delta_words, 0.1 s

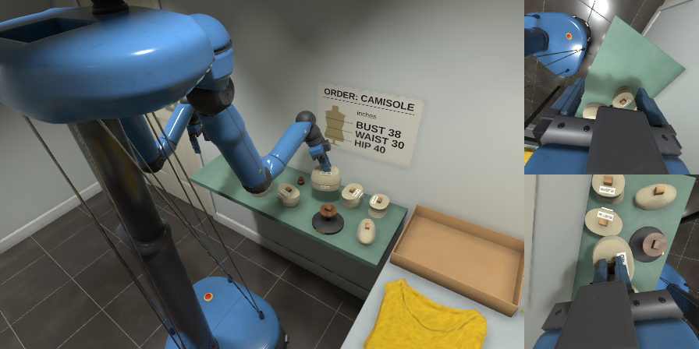R 184 782 1025, 36 93 -9, -24 0 -97, 15. L -362 769 1259, 4 100 2, 30 -3 95, 94. Base. Camera 1778, -6 61 79, 99 10 0

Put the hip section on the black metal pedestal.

R right 2 down 2 near 3 cw 3 close 9 L right 0 B500500500
